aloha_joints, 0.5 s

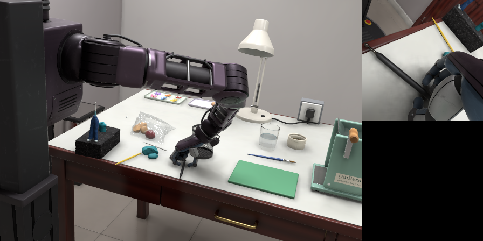R joints 79 55 -121 78 -40 53 70, 423 -254 -3, 0 0 -100, -23 97 0, 12, tips 14 22 90, 15 56 91, 5 37 63, -8 34 55, -18 33 50. Torso joints 643. Camera -646 -590 585, 89 30 -36, 35 -93 8
[1.386, 0.957, -2.113, 1.361, -0.702, 0.922, 1.223, 0.14, 0.014, 0.022, 0.090, 0.015, 0.056, 0.091, 0.005, 0.037, 0.063, -0.008, 0.034, 0.055, -0.018, 0.033, 0.050, 0.643]

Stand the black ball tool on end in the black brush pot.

[1.378, 0.956, -2.110, 1.352, -0.697, 0.924, 1.214, 0.05, 0.014, 0.027, 0.090, 0.015, 0.050, 0.092, 0.005, 0.036, 0.063, -0.008, 0.034, 0.055, -0.018, 0.033, 0.050, 0.642]
